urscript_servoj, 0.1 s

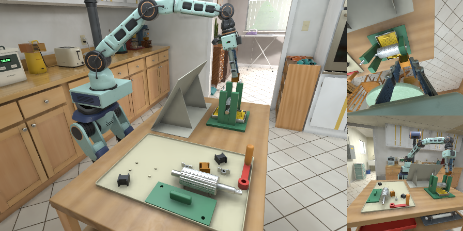R joints -22 47 -2 52 -5 68 23, 695 225 230, 25 -1 -97, 1 100 -1, 32. Torso joints 383. Base. Camera 824 -807 487, -38 81 -44, 91 41 -3
servoj([-0.3799, 0.8125, -0.0298, 0.9121, -0.0834, 1.1801, 0.3946])
rq_move(195)
set_torso([0.383])
set_base([0.000, 0.000, 0.0000])

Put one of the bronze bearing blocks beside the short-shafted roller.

servoj([-0.3803, 0.8128, -0.0302, 0.9246, -0.0838, 1.1665, 0.3964])
rq_move(213)
set_base([0.000, 0.000, 0.0001])
